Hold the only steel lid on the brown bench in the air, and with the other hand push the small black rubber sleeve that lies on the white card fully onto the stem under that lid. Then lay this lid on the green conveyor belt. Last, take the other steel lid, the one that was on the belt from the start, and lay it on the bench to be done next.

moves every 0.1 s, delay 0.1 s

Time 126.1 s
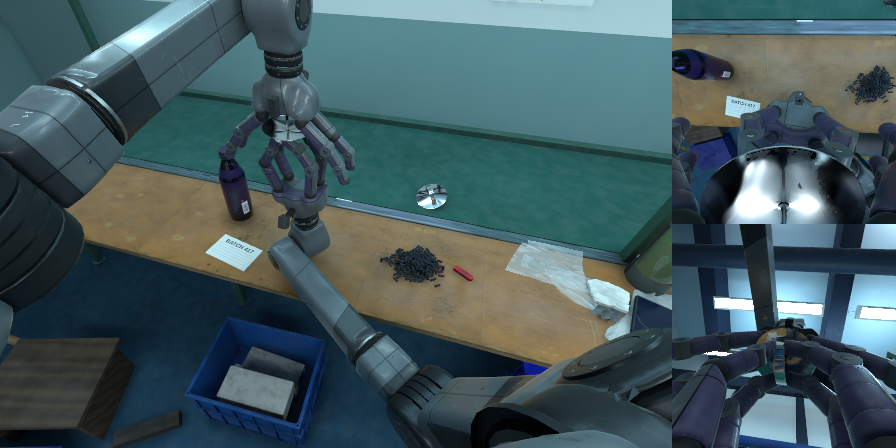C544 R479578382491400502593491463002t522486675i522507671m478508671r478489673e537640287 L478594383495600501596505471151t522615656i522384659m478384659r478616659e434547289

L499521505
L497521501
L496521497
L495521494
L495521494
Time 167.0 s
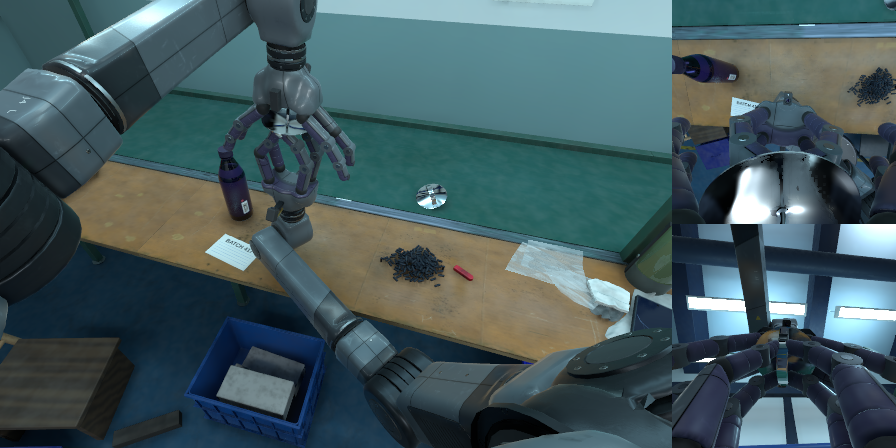C544 R479576382506400496593507463000t521490675i522509673m478509672r478488674e529636292 L478591384492600504595509471151t522614656i522384659m478384658r478616659e434544289

Rt500499500i500501500m500501500r500499500
Rt500498500i500502500m500502500r500498500
Rt500498499i500503500m500503500r500498500
Rt500497499i500504500m500504500r500497500
Rt501488500i500514502m500514502r500488501
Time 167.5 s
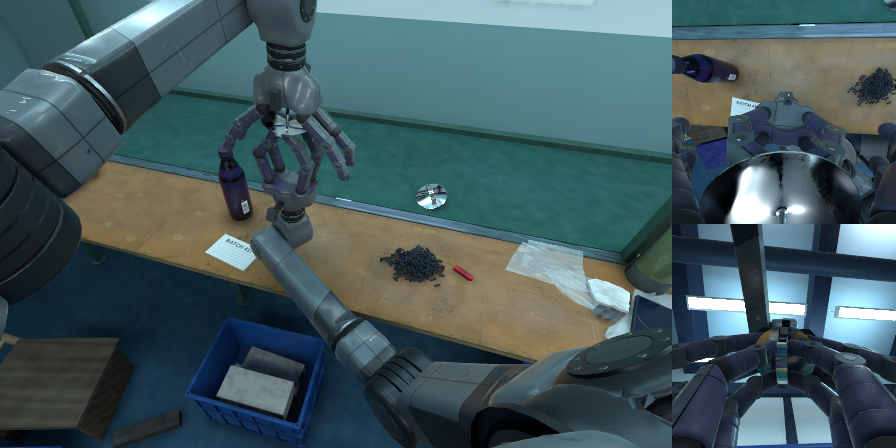C544 R479576382506400496593507463006t521486674i522511672m478512672r478486673e529636292 L478592384492600504595508471151t522614656i522384659m478383658r478616659e434544289

Rt501486501i500518503m500518504r500485502
Rt501487502i500519504m500519505r500484503
Rt501492501i500515503m500514503r500487502
Rt500497501i500506502m500505502r500495502
Rt500507499i500490498m500489498r500509499
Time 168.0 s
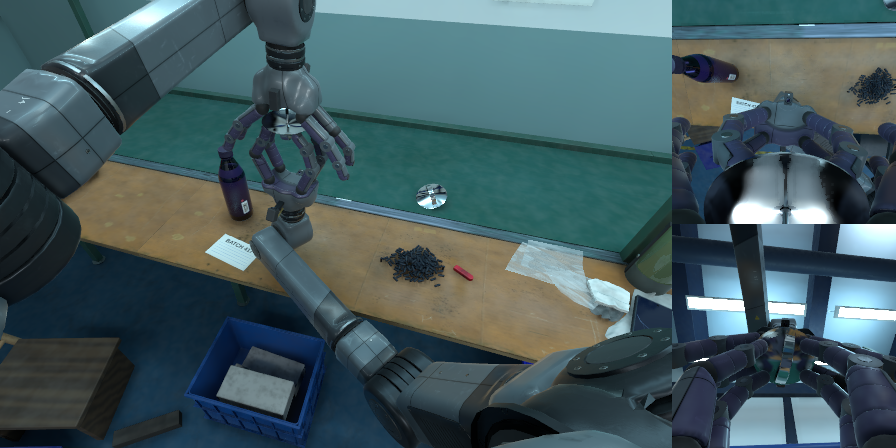C544 R479576382506400496593507463041t523470676i522531676m478532676r478470675e529636292 L478591384493600504595508471151t522614656i522384659m478383658r478616659e434544289

Rt499517495i500475492m500474492r500524493
Rt500524491i500464486m500464485r500535486
Rt500517493i500475490m500475490r500525490
Rt500506499i500492498m500491498r500510497
Rt500500501i500504503m500502503r500502501
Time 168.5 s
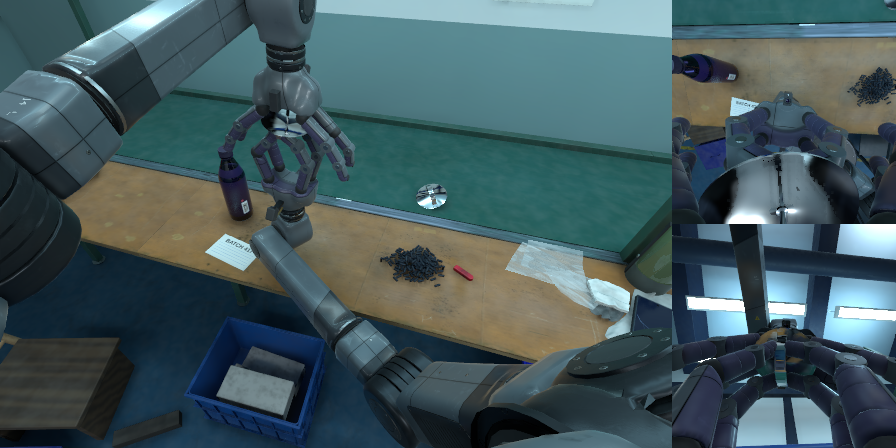C544 R479575382506400496593507463002t522486671i522508669m478509669r478488671e528636292 L478592384492600503595508471151t522614656i522384659m478383658r478616659e434544289

Rt500497503i500508505m500507505r500497503
Rt500496502i500509504m500508504r500496502
Rt500495502i500508504m500508504r500495502
Rt500499501i500503502m500503502r500498501
Rt500499501i500502502m500502502r500499501
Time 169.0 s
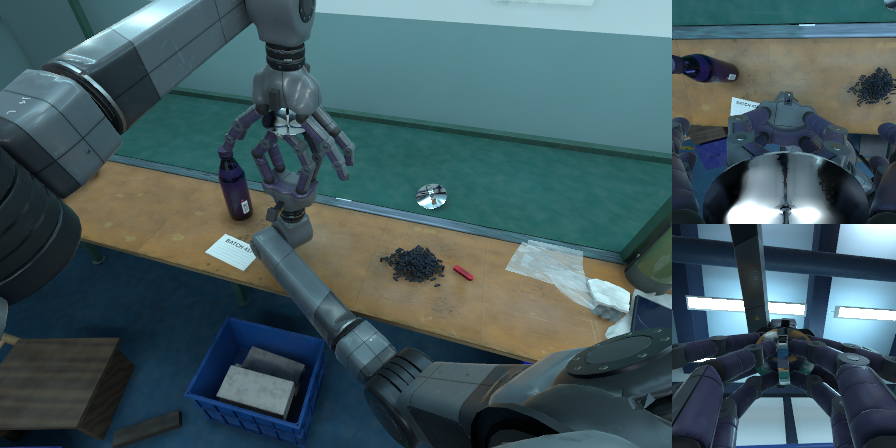C544 R479576382506400496593507463013t522483674i522515673m478514673r478484674e529636292 L478592384493600503595508471151t522614656i522384659m478383658r478616659e434544289

Rt500499501i500502501m500503501r500498501
Ri500503501
Rm500503501r500498501
Rt500498501i500504502m500503502r500497502
Rm500503502 L499501499
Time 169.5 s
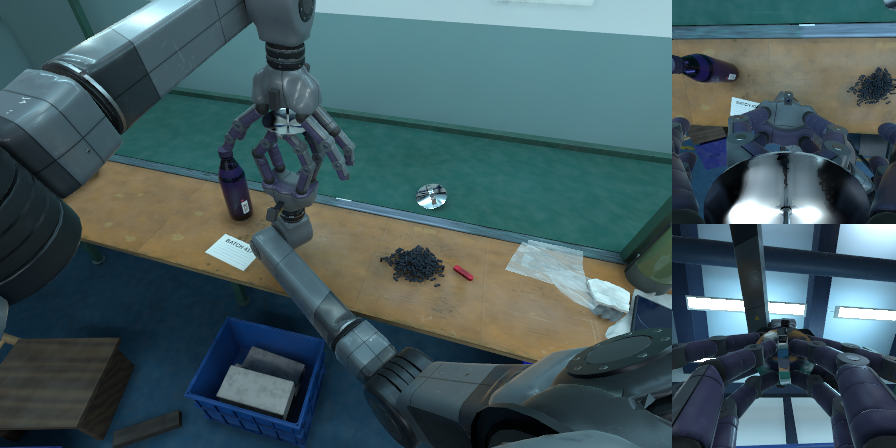C544 R479576382506400496593507463013t522483675i522515674m478515674r478484674e528636292 L478591384493600503595508471151t522614656i522384659m478383658r478616659e434544289

Rt500492501i500509502m500509502r500492501 L499500499
L500499500
Ri500507501 L500499500
hold
Rr500498501 L500500499
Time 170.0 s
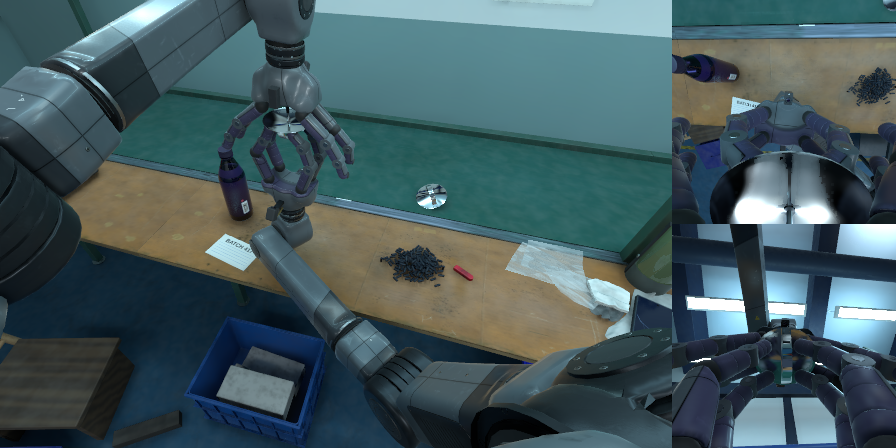C544 R479575382506400496593507463028t522476675i522523675m478523676r478477675e528636292 L478591384492600503595508471151t522614656i522384659m478383658r478616659e435544289

hold
hold
L500500500
Rt500499500i500502500m500502500r500498500
Ri500503501r500498501
Rm500501500r500498501
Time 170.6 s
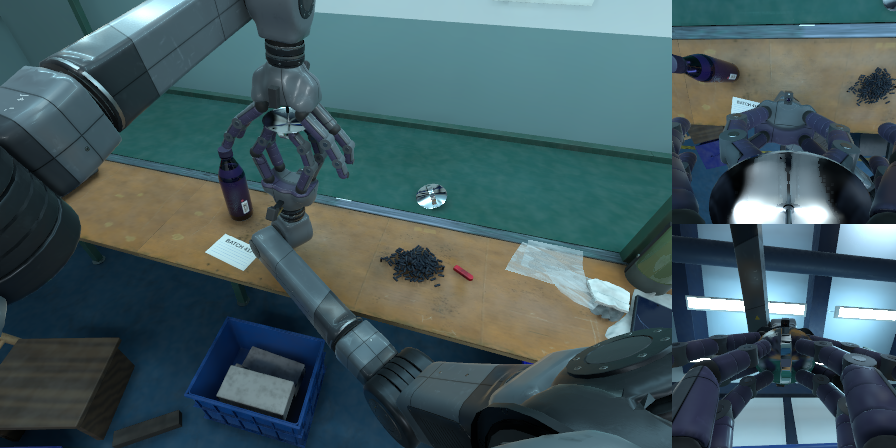C544 R479575382506400496593507463029t522475675i522524675m478524676r478476675e528636292 L478590384492600503595508471151t522614656i522384659m478383658r478616659e435544289

Rr500498501
hold
hold
Ri500502500r500498500 L500499500
L500498499
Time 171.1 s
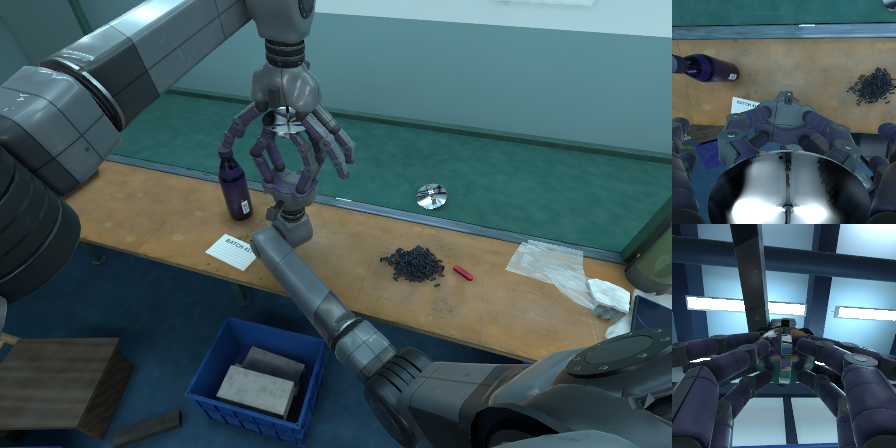C544 R479575382506400496593507463032t522474675i522525676m478526676r478475676e529636292 L478590384492600503595508471151t522614656i522384659m478383658r478616659e435544289

L502498499501500499500
L504499499501500497500
Ri500499500r500501500 L503500500500500497500
L500501500500500498500
L500504500
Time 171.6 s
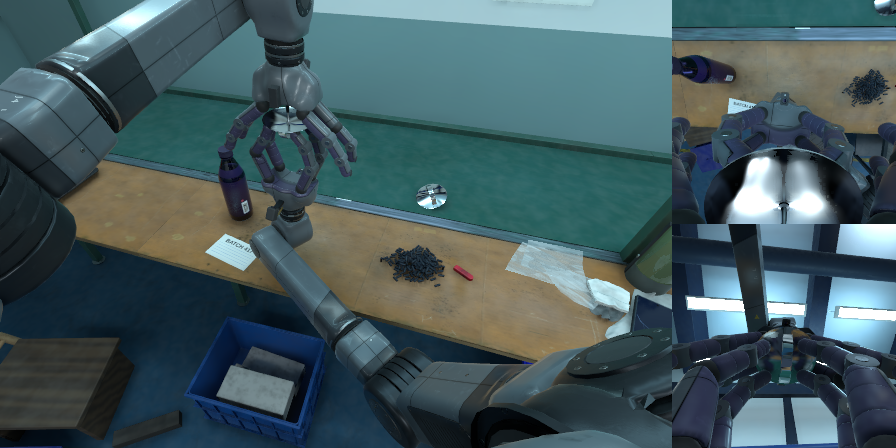C544 R479575382506400496593507463033t522474675i522527676m478526676r478474676e529636292 L479590383496600504596505471151t522614656i522384659m478383658r478616659e433544288

Ri500499500r500501500 L500506500
L500509500
L500512500
Ri500498500r500501500 L499515500
L499518501
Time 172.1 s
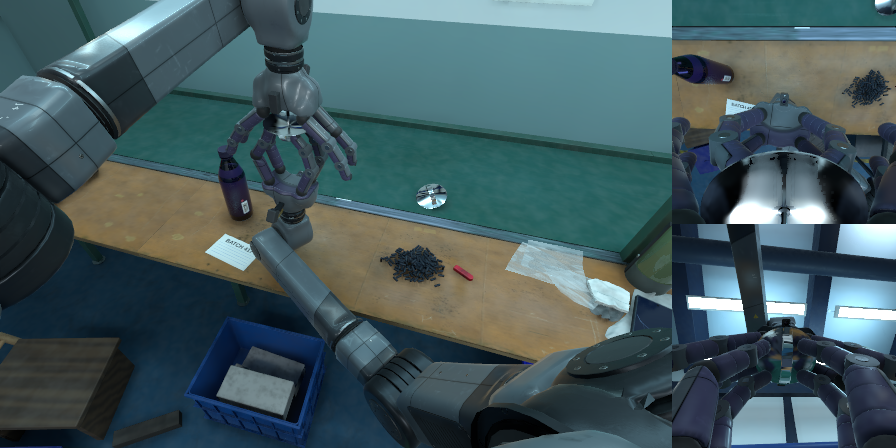C544 R479577382506400497593507463033t522474675i522527675m478526676r478474675e529636292 L479593383496600504596505471151t522614656i522384659m478383658r478616659e432546288

Rr500502501 L499521501
Rt500500501i500498501 L499523500
L498524500
Rm500500501 L497524500
Rr500503501 L497524500
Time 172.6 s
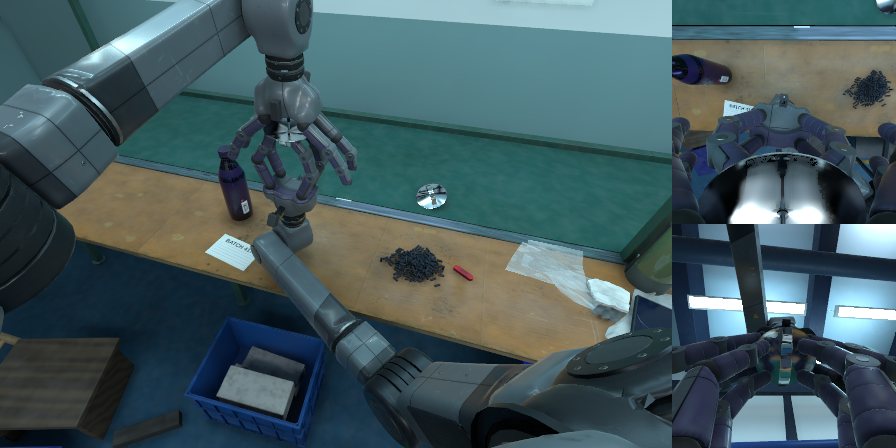C544 R479580382506400497593507463033t522474676i522526675m478525675r478473675e528636292 L479596384497600505596504471151t522614656i522384659m478383658r478616659e432547289

L498524500
Ri500498502m500501502 L498524500
hold
Rt501501500i500497502r500504501
Ri500497502
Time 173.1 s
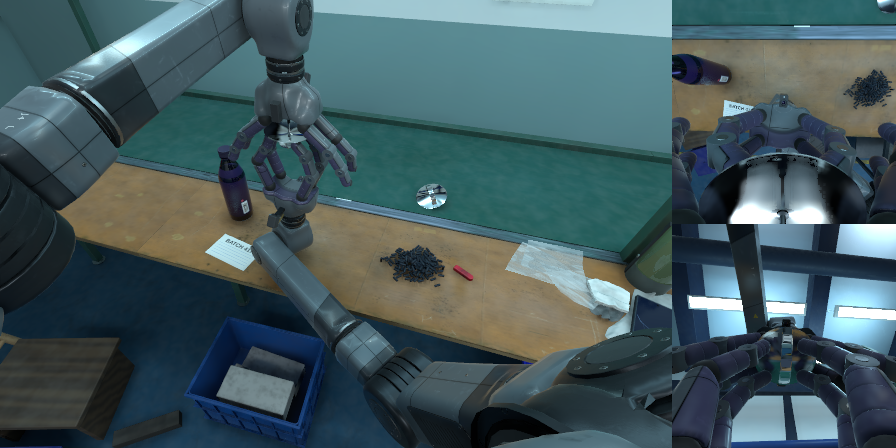C544 R479580382506400497593507463033t522474676i522527675m478526675r478474675e528636292 L479596384497600505596505471151t522614656i522384659m478383658r478616659e431547289

hold
hold
Ri500496502m500500502 L497525500
Rt500499501 L497526500
Rr500503502 L497527500
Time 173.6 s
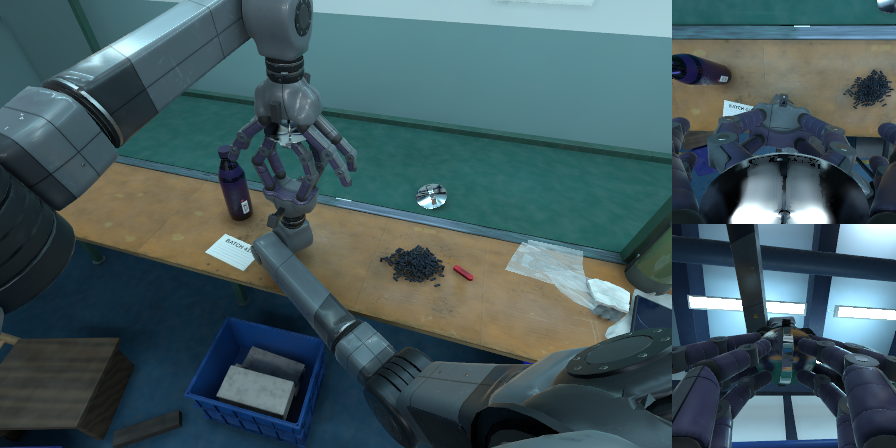C544 R479580382506400497593507463032t523475676i522527676m478526676r478474675e528636292 L479596384497600505596504471151t522614656i522384659m478383658r478616659e431547289

Ri500495501 L497528501
Rm500500501
L498527500
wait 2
Rt499499500i500495500r500504501 L497527500
Rt499498500m500501500
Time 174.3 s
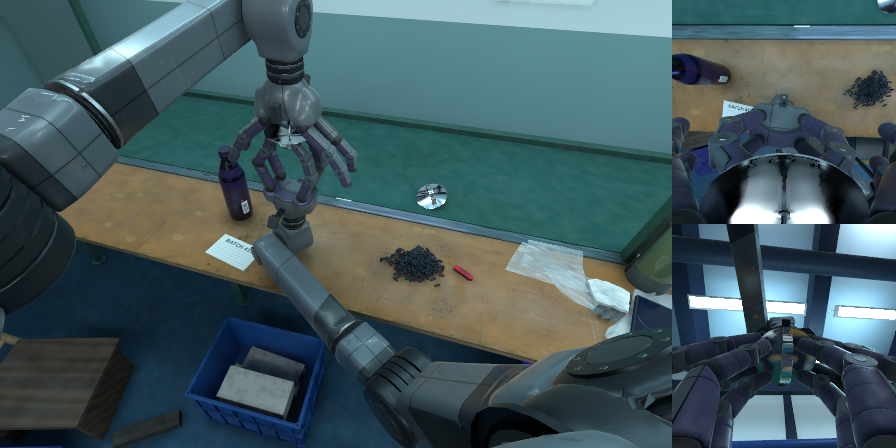C544 R479581382506400497593507463032t522475676i522527676m478526677r478474676e528636292 L479597384497600505596504471151t522614656i522384659m478383658r478616659e431547289

hold
hold
Rt500499501i500494501
hold
hold
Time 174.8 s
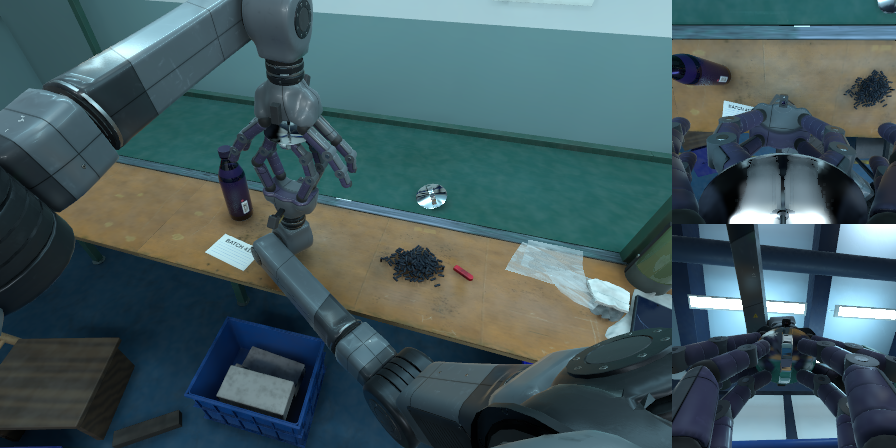C544 R479581382506400497593507463033t522474676i522526675m478525676r478474676e528636292 L479597384497600505596504471151t522614656i522384659m478383658r478616659e431547289

hold
Rr500505501
hold
Rt501500500
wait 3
Ri500494502r500506500
Rm500502501
hold
Ri500493501r500506501
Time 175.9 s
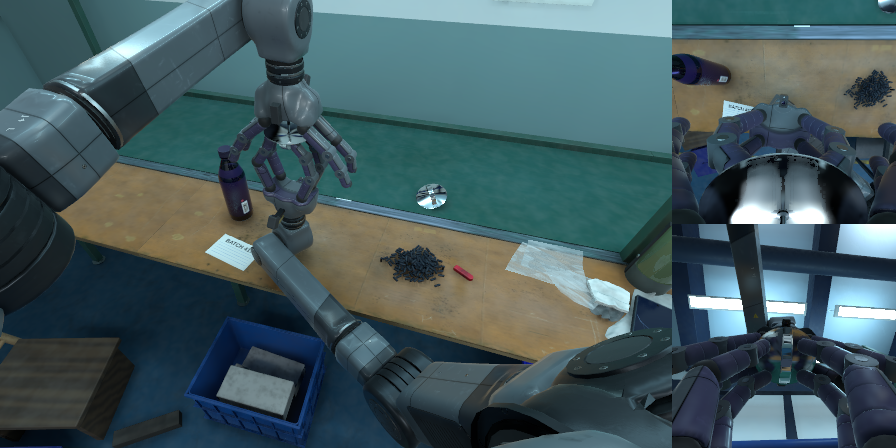C544 R479581382506400497593507463033t522475676i522527676m478526676r478474676e528636292 L479597384497600505596504471151t522614656i522384659m478383658r478616659e431547289

Rt500499500
Rm500501501
Ri500492501
hold
hold
Rt499499501 L498526503504500500500
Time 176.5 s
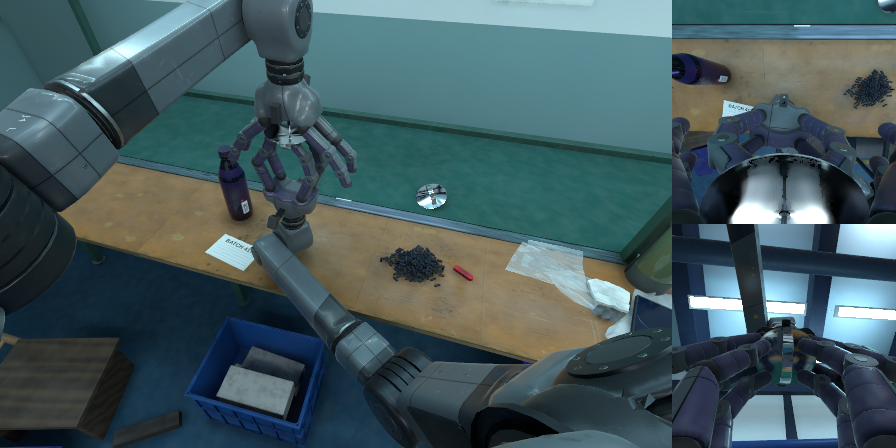C544 R479581382506400497593507463033t522475676i522527676m478526676r478474675e528636292 L479597384497600504596504471151t522614656i522384659m478383658r478616659e431547289

L499526506507500499500
Ri500491500 L497526501501500500500
Rm500500501r500505502 L496527495494500502500
L496527493492499504500
Rt501500500r500503502 L496527494492499504500
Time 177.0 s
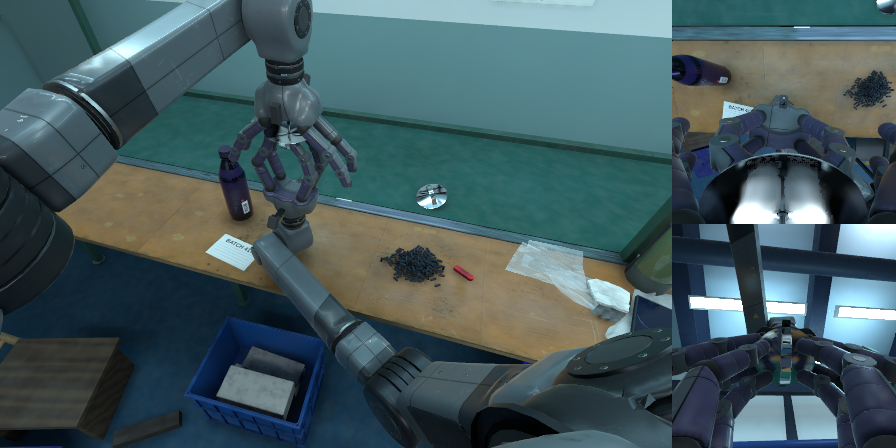C544 R479581382506400497593507463032t521474676i522524676m478526676r478476676e528636292 L479597383496600502596505471151t522614656i522384659m478383658r478616659e433547289

Ri500494501 L497526499498500501500
Rm500501501 L498525504505500499500
Ri500495501r500503502 L498525506508500498500
Rr500502502 L498526506508500499500
L498526501501500501500
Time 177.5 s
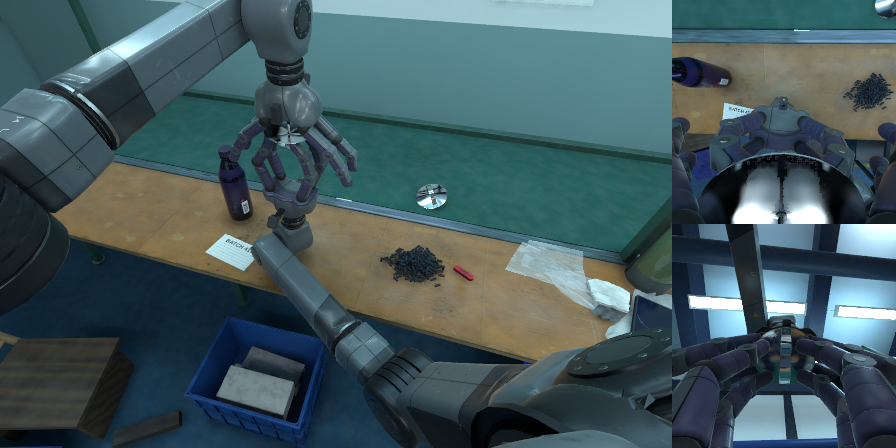C544 R479581382506400497593507463031t522473676i522524675m478525676r478475676e529636292 L479597385498599510596505471151t522614656i522384659m478383658r478616659e429548288

Rt500501499i500496501 L497527496494500502500
L496527494491500503500m500501500
Ri500497501m500502501r500502501 L495526494492499503500
L496525498498499502500
Ri500498502r500502501 L498525504505500500500m500498499
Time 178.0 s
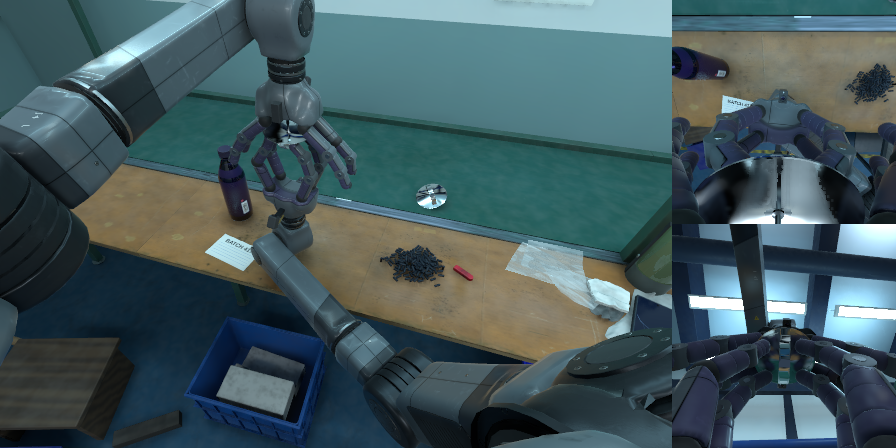C544 R479581382506400497593507463030t522474675i522523675m478524676r478475676e528636292 L479597383495600501596505471151t522614656i522384659m478386660r478616659e434547289

Ri500499502m500503501 L499525507508500498500
Rt500500501i500499503 L498525506507500497500
L497525501500500499500
Ri500500503m500504502r500502502 L496526496494500502500
L496527494491500503500
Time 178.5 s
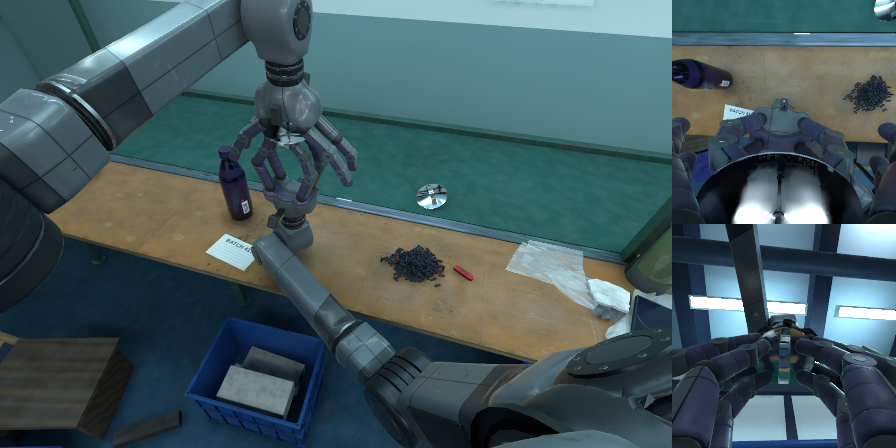C544 R479581382506400497593506463030t522475676i522524675m478525676r478475676e529636292 L479597385497600507596505471151t522614656i522384659m478383658r478616659e429547288

Ri500501503 L496526494491500503500
L496525498498500501500
Ri500502503r500501502 L497525503505500499500
Rm500504502 L497525503
Ri500502503
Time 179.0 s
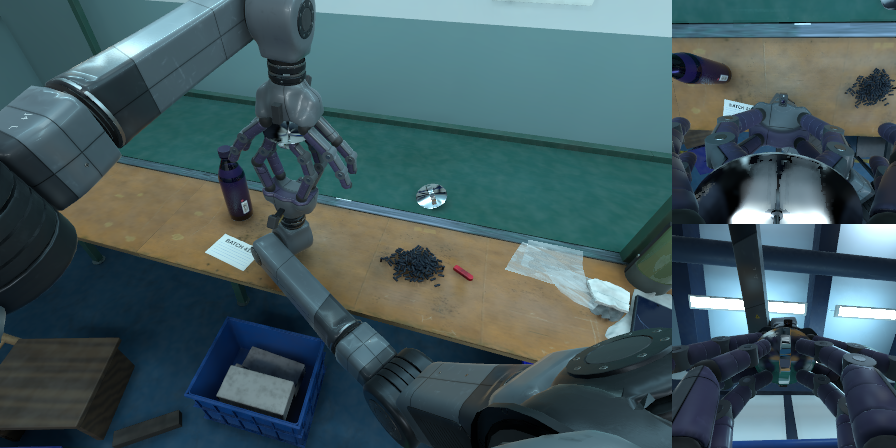C544 R479581382506400497593506463030t522475676i522524675m478525676r478475676e529636292 L479597384496600505595505471151t522614656i522384659m478383658r478616659e432547289

Ri500503503 L498526501
Rt500499501m500505502r500500502
hold
Ri500504503 Lm500501501
Rt500498500
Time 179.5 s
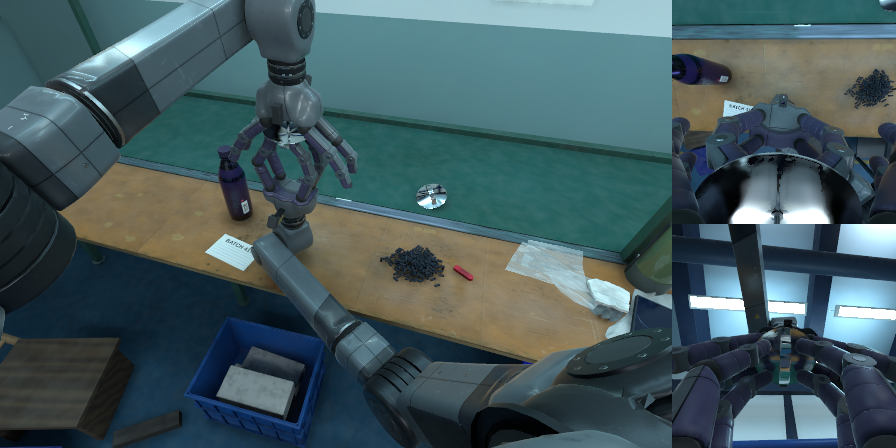C544 R479581382506400497593506463030t522475676i522524676m478525676r478475676e529636292 L479597384496600505595505471151t522614656i522384659m478384658r478616659e432547289

hold
Ri500505503r500499502 L496526501
hold
L494525501
Ri500505504r500498503
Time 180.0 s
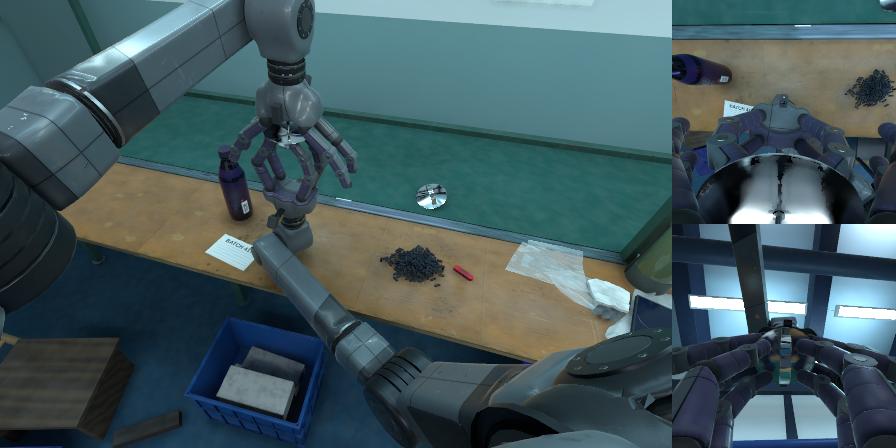C544 R479581382506400497593506463030t522475675i522524675m478525676r478475675e528636292 L479597384496600505595505471151t522614656i522384659m478384659r478616659e432547289

Ri500506504 L496525503502500499500
Rt499497502 L497525506506500498500
Rr500498503 L496525503503500499500m500500499
Ri500507504 L495526497496499501500
Rm500505502r500497503 L495527494492499502500m500499499
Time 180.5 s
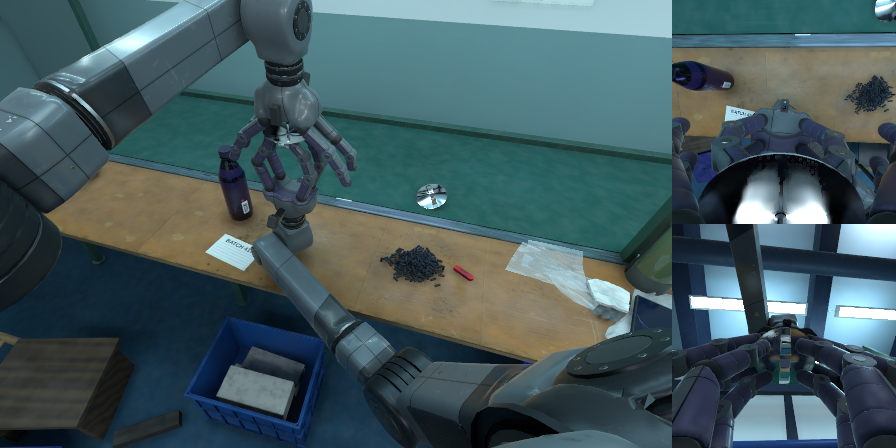C544 R479581382506400497593506463030t522474676i522524675m478525676r478475676e529636292 L479596385497600509595506471151t522614656i522384659m478385659r478616659e429547288

Ri500508504m500506502 L495527494491499502500
Lm500498499
Rt500498500i500509504r500497502 L496525503502500499500
Rt501498500 L496525504505500499500
Rr500496502 L496525502
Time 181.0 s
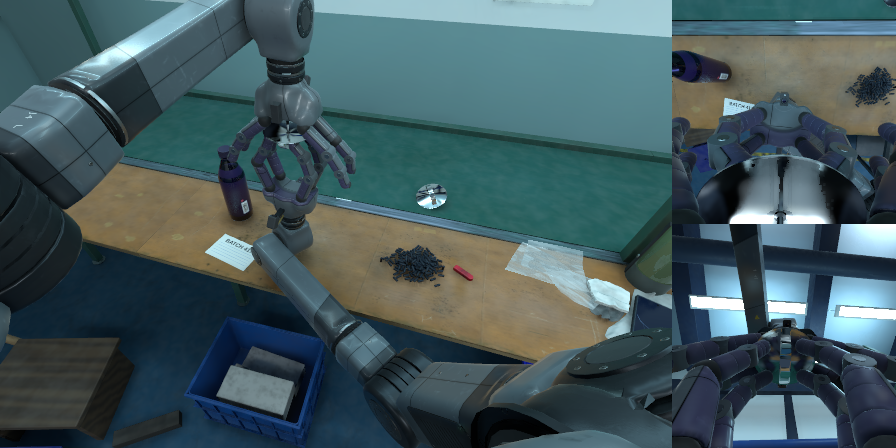C544 R478581382506400498593506463031t522474676i522524676m478525676r478475676e528636292 L479597384496600504596505471151t522614656i522384659m478384658r478616659e433547289

Ri500509504
Ri500509504r500495503
hold
hold
Ri500510504r500494504 L496525504504500499500
